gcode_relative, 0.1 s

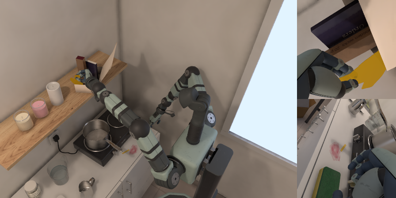R 407 -232 946, 0 0 -100, 37 93 0, 28, tips 13 12 91, 13 67 91, 5 36 63, -8 34 56. L 716 99 1482, 90 29 -33, -35 92 -16, 0, tips 13 -35 104, 20 -47 106, 6 -46 105, -8 -36 47. Camera -160 812 2466, 36 -59 -73, -84 -55 4

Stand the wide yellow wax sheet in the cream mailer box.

T1 G91 G1 X0.0 Y0.0 Z0.0 A0.0 B0.0 C0.0 S27.7
T2 G91 G1 X0.0 Y0.0 Z0.0 A0.0 B0.0 C0.0 S0.3
T2 M100 (thumb) 0.0 1.1 0.2
T2 M100 (index) 0.1 -0.9 -0.1
